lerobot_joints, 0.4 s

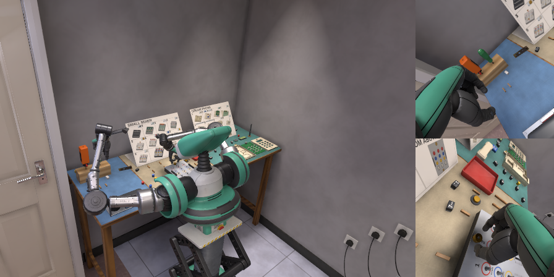R joints 123 21 -116 86 94 -105 149, 541 -152 59, 0 2 -100, -4 -100 -2, 16, tips 16 26 124, 14 72 125, 6 43 73, -10 39 65, -22 39 58. L joints 109 75 -55 107 90 -96 22, 473 329 291, 0 0 -100, -99 17 0, 18, tips 15 -24 125, 15 -70 125, 7 -43 74, -10 -40 66, -21 -39 60. Torso joints 191. Base. Camera -785 764 1065, 66 -60 -45, -63 -77 8
{"right_j1.pos": 122.6, "right_j2.pos": 21.3, "right_j3.pos": -116.4, "right_j4.pos": 85.9, "right_j5.pos": 93.7, "right_j6.pos": -105.5, "right_j7.pos": 149.0, "right_grip.pos": 17, "right_thumb_x.pos": 15.8, "right_thumb_y.pos": 26.1, "right_thumb_z.pos": 124.0, "right_index_x.pos": 14.3, "right_index_y.pos": 71.6, "right_index_z.pos": 125.4, "right_middle_x.pos": 6.3, "right_middle_y.pos": 42.6, "right_middle_z.pos": 72.8, "right_ring_x.pos": -10.1, "right_ring_y.pos": 39.5, "right_ring_z.pos": 65.0, "right_little_x.pos": -21.6, "right_little_y.pos": 39.1, "right_little_z.pos": 58.4, "left_j1.pos": 108.7, "left_j2.pos": 74.6, "left_j3.pos": -55.1, "left_j4.pos": 107.0, "left_j5.pos": 90.1, "left_j6.pos": -95.9, "left_j7.pos": 22.4, "left_grip.pos": 18, "left_thumb_x.pos": 15.0, "left_thumb_y.pos": -24.1, "left_thumb_z.pos": 124.6, "left_index_x.pos": 15.3, "left_index_y.pos": -69.9, "left_index_z.pos": 125.1, "left_middle_x.pos": 6.6, "left_middle_y.pos": -43.4, "left_middle_z.pos": 73.7, "left_ring_x.pos": -9.9, "left_ring_y.pos": -40.4, "left_ring_z.pos": 65.9, "left_little_x.pos": -21.4, "left_little_y.pos": -39.4, "left_little_z.pos": 59.6, "t1.pos": 190.8, "forward.pos": 0.0, "left.pos": 0.0, "turn_left.pos": 0.0}

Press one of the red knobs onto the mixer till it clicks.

{"right_j1.pos": 130.9, "right_j2.pos": 22.5, "right_j3.pos": -112.7, "right_j4.pos": 107.4, "right_j5.pos": 90.0, "right_j6.pos": -99.9, "right_j7.pos": 139.1, "right_grip.pos": 15, "right_thumb_x.pos": 15.2, "right_thumb_y.pos": 26.1, "right_thumb_z.pos": 124.0, "right_index_x.pos": 14.8, "right_index_y.pos": 68.0, "right_index_z.pos": 125.4, "right_middle_x.pos": 6.1, "right_middle_y.pos": 43.7, "right_middle_z.pos": 74.0, "right_ring_x.pos": -10.1, "right_ring_y.pos": 40.4, "right_ring_z.pos": 65.7, "right_little_x.pos": -20.6, "right_little_y.pos": 39.1, "right_little_z.pos": 59.8, "left_j1.pos": 108.8, "left_j2.pos": 74.5, "left_j3.pos": -55.0, "left_j4.pos": 106.9, "left_j5.pos": 90.1, "left_j6.pos": -96.1, "left_j7.pos": 22.4, "left_grip.pos": 18, "left_thumb_x.pos": 14.9, "left_thumb_y.pos": -24.2, "left_thumb_z.pos": 124.6, "left_index_x.pos": 15.1, "left_index_y.pos": -69.7, "left_index_z.pos": 125.0, "left_middle_x.pos": 6.5, "left_middle_y.pos": -43.5, "left_middle_z.pos": 73.9, "left_ring_x.pos": -9.9, "left_ring_y.pos": -40.6, "left_ring_z.pos": 65.7, "left_little_x.pos": -21.2, "left_little_y.pos": -39.4, "left_little_z.pos": 59.6, "t1.pos": 189.8, "forward.pos": 0.0, "left.pos": 0.0, "turn_left.pos": 0.0}
